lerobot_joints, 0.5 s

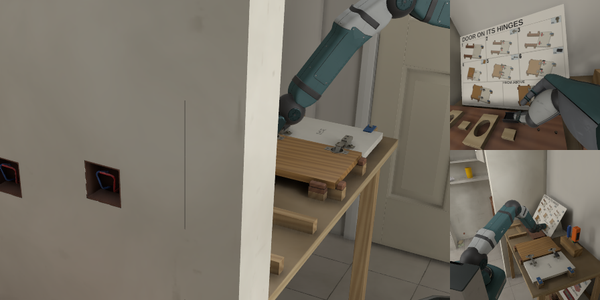R joints 13 65 78 -25 66, 818 -133 77, 69 41 -60, 51 -86 0, 8, tips 15 30 124, 16 63 125, 6 43 75. Torso joints 721. Base. Camera 1493 1289 825, -41 -81 -41, -90 44 2
{"j1.pos": 12.7, "j2.pos": 65.1, "j3.pos": 78.3, "j4.pos": -24.5, "j5.pos": 65.6, "grip.pos": 9, "thumb_x.pos": 15.2, "thumb_y.pos": 29.8, "thumb_z.pos": 124.5, "index_x.pos": 15.6, "index_y.pos": 63.1, "index_z.pos": 125.5, "middle_x.pos": 5.8, "middle_y.pos": 43.3, "middle_z.pos": 74.7, "t1.pos": 721.2, "forward.pos": 0.0, "left.pos": 0.0, "turn_left.pos": 0.0}

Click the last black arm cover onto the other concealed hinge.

{"j1.pos": 11.1, "j2.pos": 70.8, "j3.pos": 69.7, "j4.pos": -22.1, "j5.pos": 66.6, "grip.pos": 18, "thumb_x.pos": 15.2, "thumb_y.pos": 24.8, "thumb_z.pos": 124.5, "index_x.pos": 15.6, "index_y.pos": 69.1, "index_z.pos": 125.5, "middle_x.pos": 5.8, "middle_y.pos": 43.2, "middle_z.pos": 74.6, "t1.pos": 721.3, "forward.pos": -0.2, "left.pos": 0.0, "turn_left.pos": 0.0}
